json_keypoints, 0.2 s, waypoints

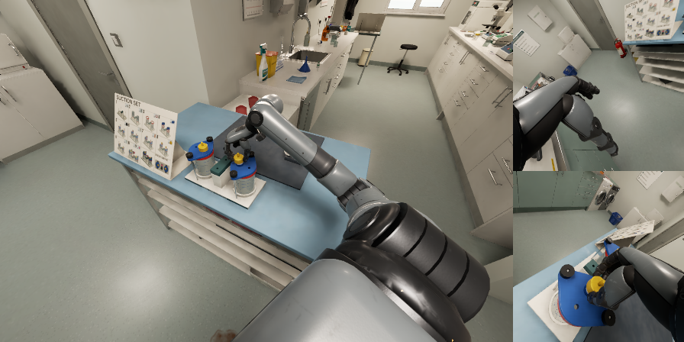R 564 -317 182, -1 1 -100, 78 62 -1, 29, tips 18 22 124, 25 68 125, 6 68 124, -14 43 56. L 371 481 404, 0 0 -100, -100 0 0, 96, tips 17 13 122, 29 -106 123, 6 -107 125, -18 -107 121. Base. Head -38 45. Camera 114 -50 629, 56 -44 -71, -62 -79 0
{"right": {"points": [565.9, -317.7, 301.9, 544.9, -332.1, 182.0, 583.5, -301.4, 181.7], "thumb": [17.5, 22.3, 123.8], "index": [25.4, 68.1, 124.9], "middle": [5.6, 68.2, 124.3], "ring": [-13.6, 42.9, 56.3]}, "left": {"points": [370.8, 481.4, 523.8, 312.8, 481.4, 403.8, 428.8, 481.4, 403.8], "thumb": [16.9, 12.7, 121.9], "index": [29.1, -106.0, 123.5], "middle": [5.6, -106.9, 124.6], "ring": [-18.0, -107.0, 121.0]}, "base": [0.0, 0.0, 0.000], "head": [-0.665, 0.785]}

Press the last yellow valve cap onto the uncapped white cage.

{"right": {"points": [566.2, -317.6, 301.8, 550.9, -327.3, 181.9, 577.6, -306.1, 181.6], "thumb": [18.5, 44.3, 117.8], "index": [24.4, 57.1, 121.9], "middle": [5.6, 57.3, 120.3], "ring": [-13.5, 43.2, 56.2]}, "left": {"points": [370.9, 481.3, 523.8, 312.8, 481.2, 403.8, 428.8, 481.2, 403.7]}, "base": [-0.3, 0.0, 0.000], "head": [-0.663, 0.785]}
